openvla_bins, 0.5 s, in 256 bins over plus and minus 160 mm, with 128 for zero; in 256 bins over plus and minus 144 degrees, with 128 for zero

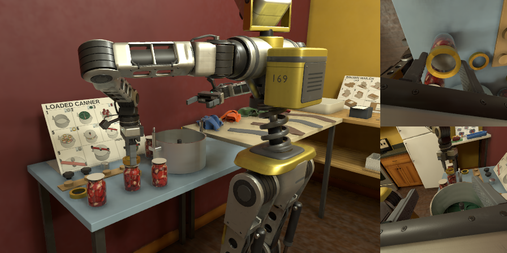R 38 -100 1255, -58 32 -75, -81 -14 57, 100. L -203 110 1004, 0 97 25, -38 -23 89, 59. Base. Camera 469, 0 -97 -24

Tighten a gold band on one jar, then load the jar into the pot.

128 128 128 128 128 128 233 128 135 130 128 128 128 113 128 128 128
